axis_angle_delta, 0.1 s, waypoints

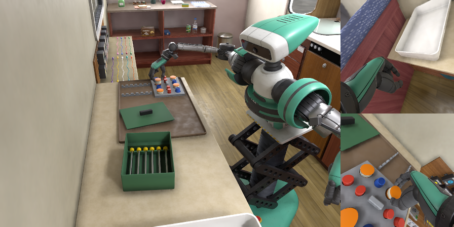R 419 -617 56, 0 0 -100, 100 -1 0, 34, tips 14 21 124, 23 70 125, 6 71 125, -10 42 56, -22 42 51. L 308 549 204, 0 0 -100, -78 -63 0, 4, tips 15 -33 124, 16 -61 125, 6 -43 74, -10 -40 66, -21 -39 60. Base. Camera 870 850 779, -29 -79 -54, -94 34 0

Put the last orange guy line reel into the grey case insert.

right position: 0.0 0.2 -0.7; rotation: 0.40 -0.11 -0.91 0.3; gripper: 2.0; thumb: 0.2 1.3 -0.3; index: 0.0 -0.6 -0.2; middle: 0.0 -0.6 -0.2; ring: 0.0 0.0 0.0; little: 0.1 0.0 0.0
left position: 0.0 -0.1 0.0; gripper: 0.4; thumb: 0.0 -0.1 0.0; index: 0.0 0.0 0.0; middle: 0.0 0.0 0.0; ring: 0.0 0.0 0.0; little: 0.0 0.0 0.0
base: 0.0 0.0 0.0
